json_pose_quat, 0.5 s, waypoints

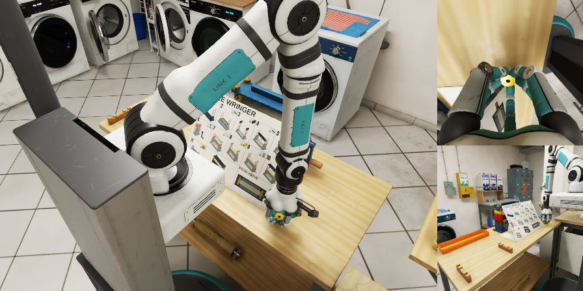R 347 -184 41, 0 0 -100, -53 85 0, 21, tips 0 -17 145, 12 -4 146, 10 12 145, -13 19 146, -23 -7 146. Base. Camera -221 -429 879, 56 50 -67, 66 -75 -1
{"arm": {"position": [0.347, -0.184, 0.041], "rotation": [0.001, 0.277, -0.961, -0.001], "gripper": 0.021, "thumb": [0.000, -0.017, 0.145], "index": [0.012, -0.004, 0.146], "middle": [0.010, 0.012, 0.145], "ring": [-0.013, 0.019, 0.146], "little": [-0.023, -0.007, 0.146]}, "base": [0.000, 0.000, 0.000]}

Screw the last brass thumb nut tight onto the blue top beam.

{"arm": {"position": [0.344, -0.193, 0.171], "rotation": [0.000, 0.322, -0.947, 0.001], "gripper": 0.006, "thumb": [0.000, 0.000, 0.134], "index": [-0.013, 0.005, 0.126], "middle": [-0.008, -0.008, 0.127], "ring": [0.003, -0.005, 0.128], "little": [0.006, 0.001, 0.127]}}
